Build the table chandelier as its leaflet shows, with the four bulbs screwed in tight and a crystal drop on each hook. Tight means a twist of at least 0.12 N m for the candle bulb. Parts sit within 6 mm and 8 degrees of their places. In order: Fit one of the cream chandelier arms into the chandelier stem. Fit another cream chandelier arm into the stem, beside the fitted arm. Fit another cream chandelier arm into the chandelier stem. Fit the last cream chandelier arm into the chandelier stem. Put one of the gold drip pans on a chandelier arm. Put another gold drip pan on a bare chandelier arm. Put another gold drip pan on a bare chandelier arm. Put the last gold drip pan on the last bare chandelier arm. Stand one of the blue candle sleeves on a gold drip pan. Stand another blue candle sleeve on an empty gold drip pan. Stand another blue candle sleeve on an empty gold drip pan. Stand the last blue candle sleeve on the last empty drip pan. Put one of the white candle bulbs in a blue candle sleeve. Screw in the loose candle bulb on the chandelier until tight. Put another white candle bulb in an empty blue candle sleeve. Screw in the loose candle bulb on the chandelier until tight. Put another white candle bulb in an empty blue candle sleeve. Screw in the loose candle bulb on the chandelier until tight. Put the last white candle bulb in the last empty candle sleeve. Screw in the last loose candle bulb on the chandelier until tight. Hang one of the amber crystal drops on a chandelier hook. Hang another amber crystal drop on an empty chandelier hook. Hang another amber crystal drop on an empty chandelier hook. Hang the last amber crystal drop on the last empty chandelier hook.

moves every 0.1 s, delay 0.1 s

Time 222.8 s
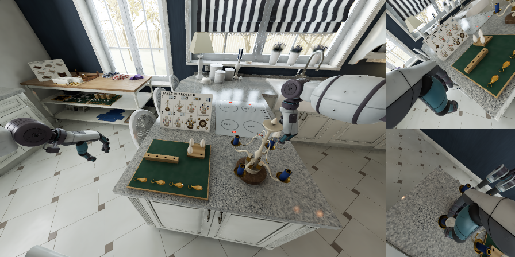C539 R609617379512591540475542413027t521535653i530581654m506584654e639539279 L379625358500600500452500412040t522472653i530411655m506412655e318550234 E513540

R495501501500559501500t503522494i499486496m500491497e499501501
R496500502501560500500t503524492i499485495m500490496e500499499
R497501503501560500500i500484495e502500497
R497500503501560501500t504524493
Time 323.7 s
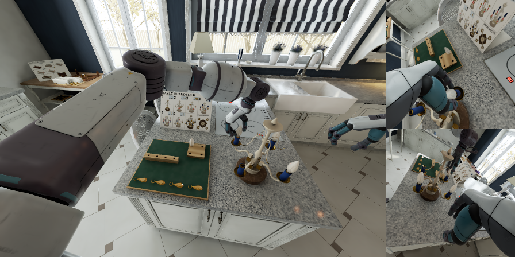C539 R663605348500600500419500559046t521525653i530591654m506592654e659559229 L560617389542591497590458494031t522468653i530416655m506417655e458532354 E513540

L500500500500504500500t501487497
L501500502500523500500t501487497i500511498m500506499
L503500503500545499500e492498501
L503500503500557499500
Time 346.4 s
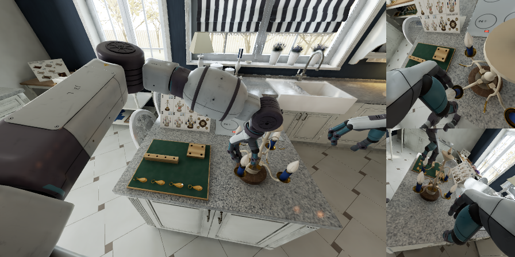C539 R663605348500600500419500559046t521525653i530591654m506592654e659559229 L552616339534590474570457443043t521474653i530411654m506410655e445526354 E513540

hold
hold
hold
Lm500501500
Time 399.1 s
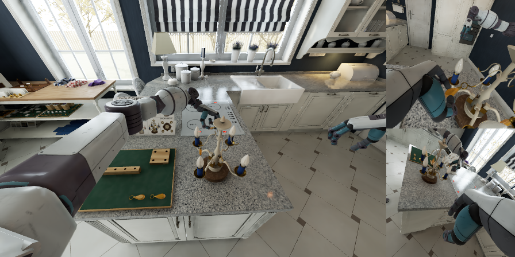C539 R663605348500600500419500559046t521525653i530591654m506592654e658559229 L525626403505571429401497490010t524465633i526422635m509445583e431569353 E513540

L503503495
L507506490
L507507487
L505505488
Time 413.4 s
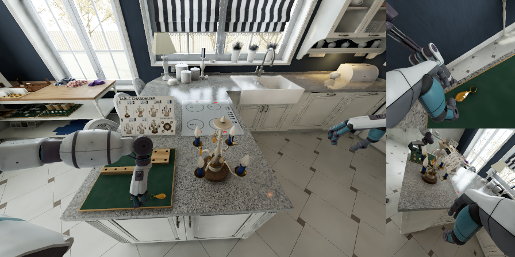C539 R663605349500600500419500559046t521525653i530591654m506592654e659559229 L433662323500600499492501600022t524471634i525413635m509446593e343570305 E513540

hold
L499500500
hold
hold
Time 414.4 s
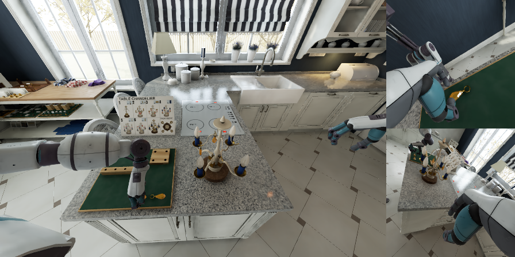C539 R663605349500600500419500559046t521525653i530591654m506592654e659559229 L431664323500600500492500600022t524471633i525413635m509446593e343570304 E513540

hold
L500508500e502499503
L500515500
L500518500
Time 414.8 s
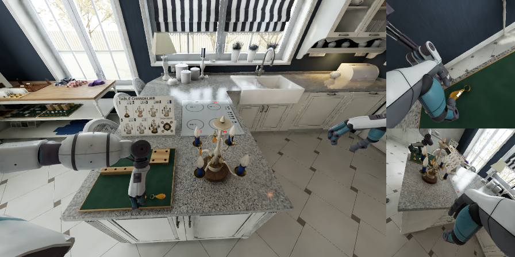C539 R663605349500600500419500559046t521525653i530591654m506592654e659559230 L431667323500600500492500600022t524471633i525413635m509446593e343570306 E513540

L500517500
L501513500
L500508500
L500505500
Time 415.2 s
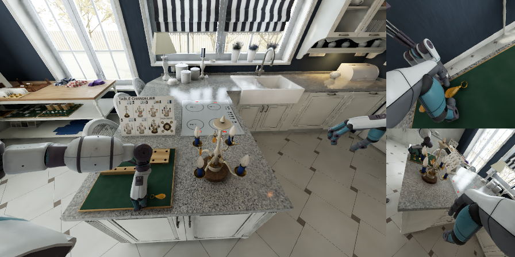C539 R663605349500600500419500559046t521525653i530591654m506592654e658559230 L431672323500600500492500600022t524471633i526413634m509446593e345572306 E513540

Li499499501
hold
hold
hold
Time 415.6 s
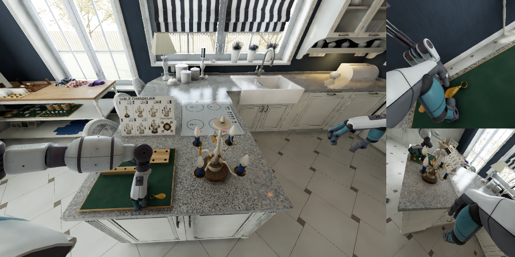C539 R663606349500600500419500559046t521525653i530591654m506592654e658559230 L431672323500600500493500600021t524471633i525413634m509446593e345572306 E513540

L500502501t500497501i500502502
L500501501t500493500i500506501
L500501501t500490500i501509501
Lt500490500i501511501
Li500501501
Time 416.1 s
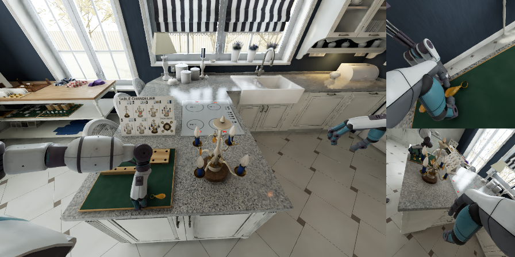C539 R663605349500600500419500559046t521525653i530591654m506592654e658559230 L432672323500600500492500600011t524464633i526419635m509446593e344572306 E513540

L499501501t500504499i500500499m500500499
Lt501503498i501502498m500500496
Lt501502498
Lt501498499i501504500m500500496
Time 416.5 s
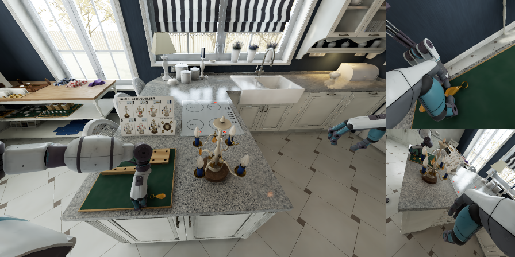C539 R663605349500600500419500559046t521525653i530591654m506592654e658559229 L431672323500600500492500600013t524466633i527421634m509445590e344572306 E513540

Lt500497499i500503500m500500496
Li500503500m500500496
L500500500t500496499i500504499m500500496
L500497500m500500496
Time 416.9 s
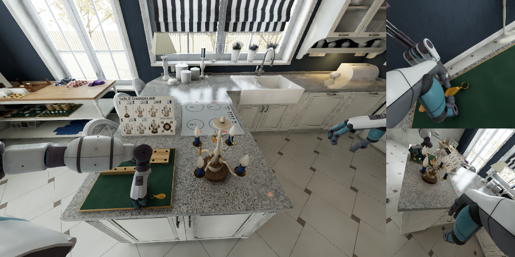C539 R663605349500600500419500559046t521525653i530591654m506592654e658559230 L431672323500600500492500600011t524465633i526421635m509445586e344572306 E513540

L500492500m500500496
L500486500m500500496
L500482500
L500487500m500499497
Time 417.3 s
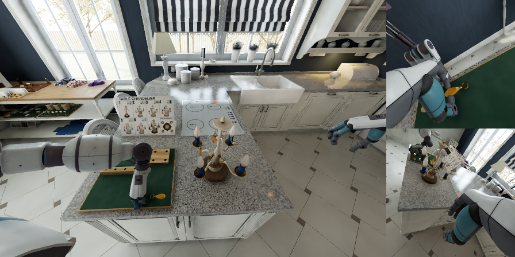C539 R663605349500600500419500559046t521525653i530591654m506592654e658559229 L431668323500600500492500600011t524465633i526421635m509445581e343570305 E513540

hold
L500500500
hold
hold
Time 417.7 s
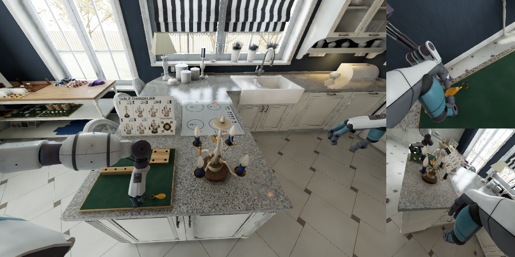C539 R663605349500600500419500559046t521525653i530591654m506592654e658559229 L431666323500600500492500600011t524465633i526421635m509444578e343570305 E513540

L508494498
L517488496
L530482494
L539480492e516504520
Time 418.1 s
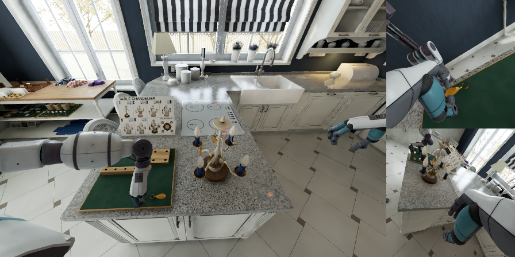C539 R663605349500600500419500559046t521525653i530591654m506592654e659559230 L436662322500600500492500600011t524465633i526421635m509444578e345571308 E513540

L549476490e523505528
L556472489500501500500e530507534
L560471487499509503500e546512545
L560470488499519505500e564512555
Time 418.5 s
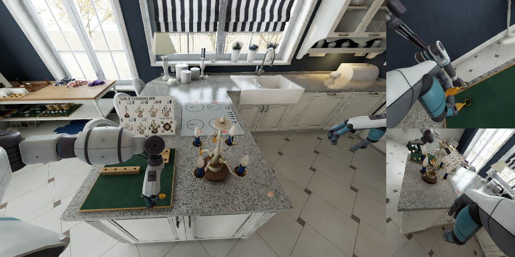C539 R663605348500600500419500559046t521525653i530591654m506592654e659559229 L459650317498600500497500600011t524465633i526421635m509444578e358574321 E513540

L559471488498528506500e578510559
L556474488497534505500e585508555
L553475490499538502500e586503547
L550475493503539500500e584496539
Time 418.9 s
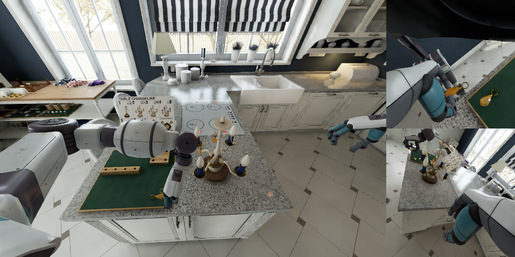C539 R663605348500600500419500559046t521525653i530591654m506592654e658559229 L478640312492600500534503594011t524465633i526421635m509444578e392577342 E513540

L547480497509538500500e583490532
L545483502516536502500e583484527
L543487506523534503500e584479521
L542489508528532505500e586471516
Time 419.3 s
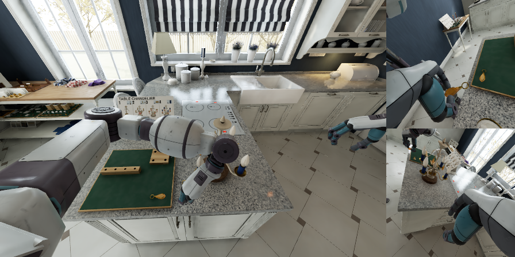C539 R663605349500600500419500559046t521525653i530591654m506592654e659559229 L500632313496597524580489558011t524465633i526421635m509444578e425571353 E513540

L542491510530531505500e589454511
L542491512530530505500e592438504
L541492514526529504500e587427496
L540493516522526503500e579422487
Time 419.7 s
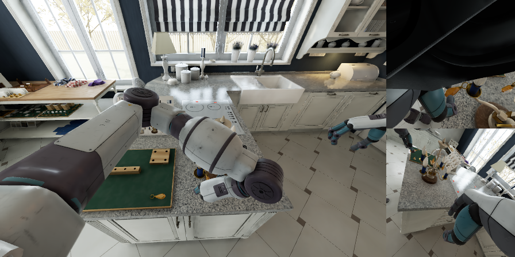C539 R663605349500600500419500559046t521525653i530591654m506592654e658559229 L515628318506582556596481519011t524465633i526421635m509444578e461549354 E513540

L534493517515520501500e559431483
L525495515509514499500e534456486
L513499510503507499500e512482494
L504500505
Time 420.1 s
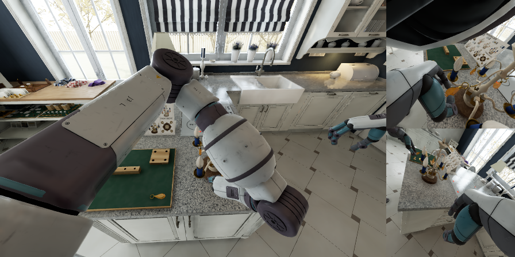C539 R663606349500600500419500559046t521525653i530591654m506592654e658559230 L528626324521570568598481489011t524465633i526421635m509444578e478530349 E513540

L500499502
hold
hold
hold
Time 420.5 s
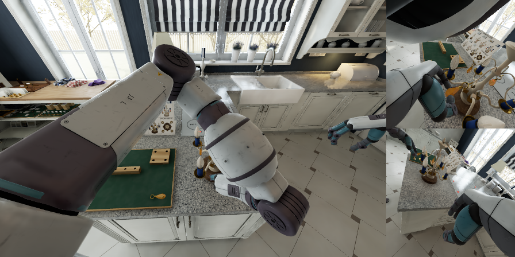C539 R663605349500600500419500559046t521525653i530591654m506592654e659559229 L529626325522570568597481489011t524465633i526421635m509444578e478529348 E513540

hold
L497504504500501500500
L494508507
L493509509
